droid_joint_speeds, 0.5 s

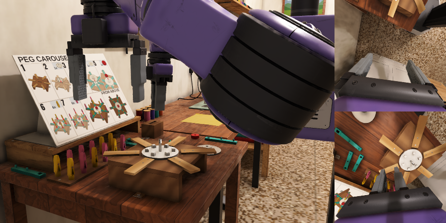R joints 89 17 101 102 -50 -119 82, 423 33 187, 3 6 -100, -69 73 2, 24. L joints 158 95 53 124 31 163 -120, 343 396 278, 0 0 -100, -99 -16 0, 94. Torso joints 677. Base. Camera 69 793 346, 38 -90 -21, -92 -39 -1

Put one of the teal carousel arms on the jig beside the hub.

[-0.16, 0.57, 0.17, 0.07, -0.12, 0.02, -0.20, 0.74, -0.14, 0.01, 0.12, 0.01, 0.06, -0.07, 0.05, 0.00, 0.006, 0.000, 0.000, 0.000]
